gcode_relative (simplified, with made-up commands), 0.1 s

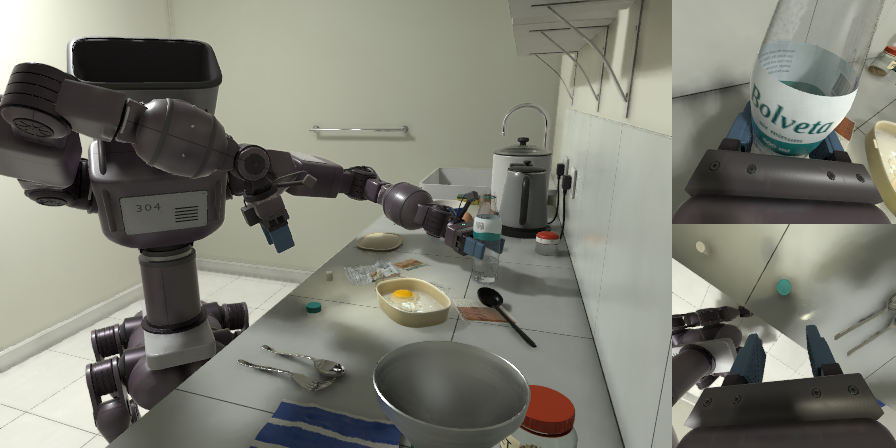R 559 198 172, -1 31 -95, 100 1 -1, 52. L 615 704 97, 97 17 -17, 17 -99 0, 60. Camera 1452 -59 449, -89 38 -26, 40 92 -2

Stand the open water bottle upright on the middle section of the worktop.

T2 G91 G1 X0.1 Y0.1 Z-1.3 A0.0 B0.0 C0.0 S56.7
